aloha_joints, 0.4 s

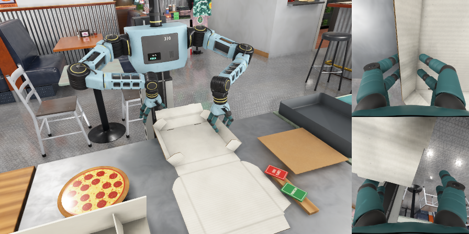R joints 73 45 -99 128 -93 81 -22, 253 -102 47, -33 5 -94, 23 -96 -13, 112, tips 18 -66 131, 19 66 131, -19 66 131, -19 -66 131. L joints 71 40 -87 94 -107 84 -36, 482 166 29, 0 4 -100, -3 -100 -4, 32, tips 19 25 130, 19 -24 130, -19 -23 130, -19 23 130. Torso joints 688. Base. Camera 1296 -306 622, -83 26 -50, 32 95 -5
[1.232, 0.692, -1.519, 1.649, -1.872, 1.460, -0.630, 0.29, 0.019, 0.025, 0.130, 0.019, -0.024, 0.130, -0.019, -0.023, 0.130, -0.019, 0.023, 0.130, 1.278, 0.782, -1.722, 2.233, -1.618, 1.409, -0.383, 1.00, 0.018, -0.066, 0.131, 0.019, 0.066, 0.131, -0.019, 0.066, 0.131, -0.019, -0.066, 0.131, 0.688, 0.000, 0.000, 0.000]

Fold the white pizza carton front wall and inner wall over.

[1.262, 0.612, -1.554, 1.622, -1.915, 1.542, -0.569, 0.00, 0.019, 0.010, 0.126, 0.019, -0.002, 0.123, -0.019, -0.002, 0.123, -0.019, 0.001, 0.123, 1.278, 0.782, -1.722, 2.233, -1.618, 1.409, -0.383, 1.00, 0.018, -0.066, 0.131, 0.019, 0.066, 0.131, -0.019, 0.065, 0.131, -0.019, -0.066, 0.131, 0.688, 0.000, 0.000, 0.000]
